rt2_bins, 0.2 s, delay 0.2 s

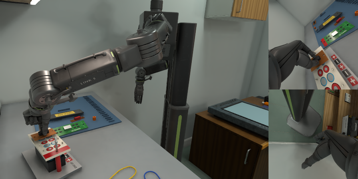R 87 -249 804, -5 -60 -80, 10 79 -60, 81, tips 13 -10 103, 18 89 104, 3 90 105, -11 90 102, -24 88 86. L 479 506 964, 3 -1 -100, -66 75 -3, 2, tips 13 -27 104, 13 -47 106, 5 -38 52, -9 -36 47, -18 -35 43. Base. Camera 220 1046 1285, -6 -95 -31, -100 5 3

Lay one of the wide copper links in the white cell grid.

0 128 128 128 128 128 128 0 128 128 128 128 128 128 128 128 128 128 128 128 128 128 128 128 128 127 128 128 128 255 128 128 128 128 128 128 128 128 128 128 128 128 128 128 128 128 128 128
